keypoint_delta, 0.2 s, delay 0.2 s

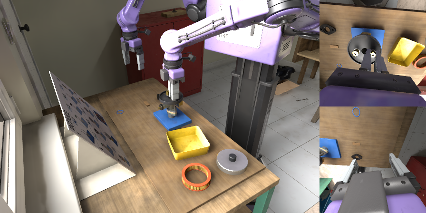R -146 414 1001, 0 100 0, -70 0 72, 94. L 28 459 773, -1 100 0, 37 0 -93, 14. Base. Camera 606, -3 55 83, 100 6 0

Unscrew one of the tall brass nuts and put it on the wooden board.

R500500500 L499500501498500512505501484 B500500500
